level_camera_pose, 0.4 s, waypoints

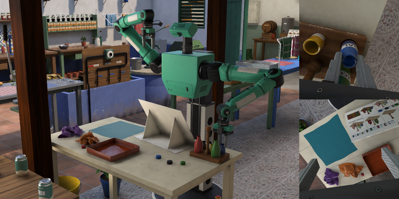R -8 266 2605, 3 100 3, 49 1 -87, 110. L 427 802 2155, 1 100 1, 79 0 -61, 25. Base. Camera 887, 0 24 97, 100 1 0
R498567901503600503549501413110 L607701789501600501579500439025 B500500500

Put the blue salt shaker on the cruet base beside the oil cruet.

L607703789501600501579500439000
